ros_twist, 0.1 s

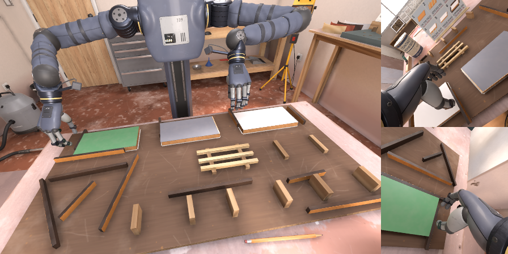R 465 -451 75, -20 4 -98, 95 -23 -20, 39, tips 15 20 124, 24 74 125, 6 74 125, -10 40 66, -21 39 59. L 445 176 127, 0 -1 -100, -99 14 0, 70, tips 15 -5 124, 21 -89 125, 4 -90 125, -12 -90 121, -27 -90 109. Base. Camera 1009 -45 482, -78 7 -63, 14 99 -6

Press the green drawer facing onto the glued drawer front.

right_twist: {linear: {x: -0.081, y: 0.155, z: -0.004}, angular: {x: -0.16, y: -0.49, z: -0.49}}
right_gripper: {position: 0.039}
right_thumb: {thumb_x: 0.000, thumb_y: 0.000, thumb_z: 0.000}
right_index: {index_x: 0.000, index_y: 0.000, index_z: 0.000}
right_middle: {middle_x: 0.000, middle_y: 0.000, middle_z: 0.000}
right_ring: {ring_x: 0.000, ring_y: 0.000, ring_z: 0.000}
right_little: {little_x: 0.000, little_y: 0.000, little_z: 0.000}
left_twist: {linear: {x: 0.000, y: 0.000, z: 0.000}, angular: {x: 0.00, y: 0.00, z: 0.00}}
left_gripper: {position: 0.070}
left_thumb: {thumb_x: 0.000, thumb_y: 0.000, thumb_z: 0.000}
left_index: {index_x: 0.000, index_y: 0.000, index_z: 0.000}
left_middle: {middle_x: 0.000, middle_y: 0.000, middle_z: 0.000}
left_ring: {ring_x: 0.000, ring_y: 0.000, ring_z: 0.000}
left_little: {little_x: 0.000, little_y: 0.000, little_z: 0.000}
cmd_vel: {linear: {x: 0.000, y: 0.000}, angular: {z: 0.00}}
